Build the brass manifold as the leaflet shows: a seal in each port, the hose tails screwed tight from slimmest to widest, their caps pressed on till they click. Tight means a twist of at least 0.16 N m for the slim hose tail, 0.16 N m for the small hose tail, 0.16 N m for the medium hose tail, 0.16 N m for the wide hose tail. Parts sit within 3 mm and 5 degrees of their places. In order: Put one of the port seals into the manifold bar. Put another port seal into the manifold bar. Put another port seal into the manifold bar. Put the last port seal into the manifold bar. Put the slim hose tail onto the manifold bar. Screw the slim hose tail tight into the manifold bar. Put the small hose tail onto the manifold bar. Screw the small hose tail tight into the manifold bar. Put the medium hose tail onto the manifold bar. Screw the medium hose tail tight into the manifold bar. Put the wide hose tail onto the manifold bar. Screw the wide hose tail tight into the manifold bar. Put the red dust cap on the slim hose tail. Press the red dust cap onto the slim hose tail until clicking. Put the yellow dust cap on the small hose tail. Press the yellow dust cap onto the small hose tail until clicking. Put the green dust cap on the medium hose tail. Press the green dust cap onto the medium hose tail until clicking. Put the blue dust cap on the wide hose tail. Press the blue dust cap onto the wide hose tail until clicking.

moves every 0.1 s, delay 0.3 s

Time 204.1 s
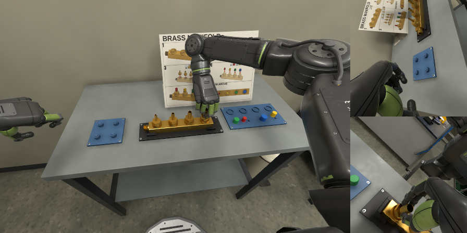C548 R530595342500600501515501401011t515533624i524559625m506559625r491540561l480539555e576537314 L409581310477593530420500440022t517479606i517427607m506457574r490460566l479461560e367546216 E493547

R501499499500555501500t503515495r500501498l500501498e544497479
R501499499500556500500
R501499499500556500500e542494472
R501499499501555500500t504515495r499501499l500501499e538489469
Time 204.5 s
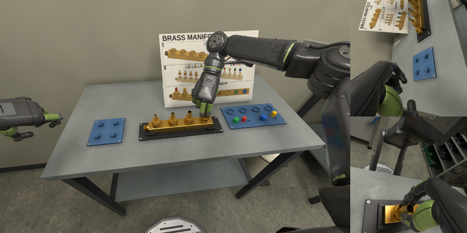C548 R530595342500600501442501419011t514533624i524558625m506559625r490540558l479539553e591537308 L409580310477593530420500440022t517479606i517427607m506457574r490460566l479461560e367546216 E493547

R501499499501551500500
R501499499501548501500e520482475
R501500500501544501500r500501499l500501499
R500499499501537500500
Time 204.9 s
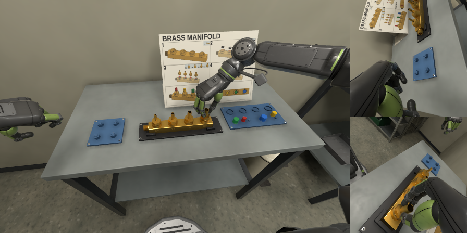C548 R530595343501600500401501488011t514533624i524558626m506559625r490541557l479541552e607533296 L409580310477593530420500440022t517479606i517427607m506457574r490460566l479461560e367546217 E493547

R500499499500530500500e493469490
R500500500500528500500
R501499499500528500500e483467494
R501499499500527500500e487478497
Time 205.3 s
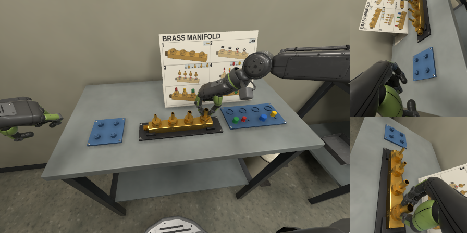C548 R530595343500600500411500546011t515533624i524558626m506559625r490542556l478542551e609522289 L409580310477593530420500440022t517479606i517427607m506457574r490460566l479461560e367546217 E493547

R501500499499526500500e492492501
R501500499499526500500e498504505
R501500499500527499500e500512509
R501499500500535499500e497517516
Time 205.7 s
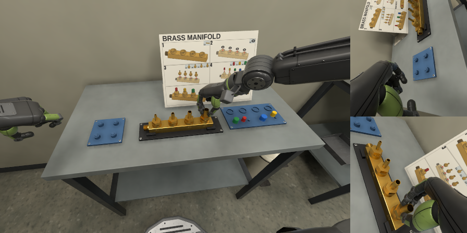C548 R530595343500600500436500576011t515533624i524558626m506559625r490542556l478542551e604512287 L409581310477593530420500440022t517479606i517427607m506457574r490460566l479461560e367546217 E493547

R501499500500546500500e487519524
R501499500500553500500t504514496r500501500
R501499500500555500500
R501499500500556500500
